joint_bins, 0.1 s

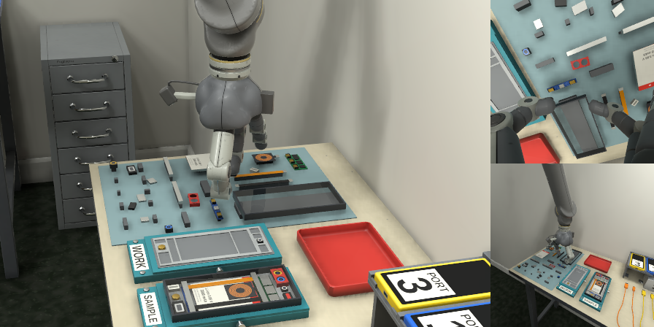R joints 21 58 -3 98 1 28 -93, 557 -218 48, 0 1 -100, 57 82 1, 50, tips 0 -38 160, 30 125 157, 0 36 162, -30 125 156. Torso joints 912. Base. Camera 130 -1182 590, 38 81 -44, 91 -42 1

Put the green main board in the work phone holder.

122 132 129 117 123 136 125 85 128 128 128 128 128 128 128 128 128 128 128 128 128 128 128 128
